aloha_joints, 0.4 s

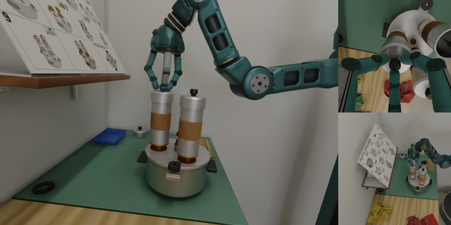R joints -10 71 76 -21 -107 -162, 656 66 303, 5 -1 -100, -94 35 -5, 24, tips 0 -20 152, 17 10 152, -18 10 152. Torso joints 576. Base. Camera 618 571 341, 3 -97 -22, -100 -5 7
[-0.181, 1.233, 1.326, -0.362, -1.864, -2.835, 0.16, 0.000, -0.020, 0.152, 0.017, 0.010, 0.152, -0.018, 0.010, 0.152, 0.576, 0.000, 0.000, 0.000]

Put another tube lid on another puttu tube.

[-0.181, 1.244, 1.320, -0.362, -1.868, -2.837, 0.22, 0.000, -0.023, 0.152, 0.024, 0.013, 0.152, -0.020, 0.012, 0.152, 0.576, 0.000, 0.000, 0.000]
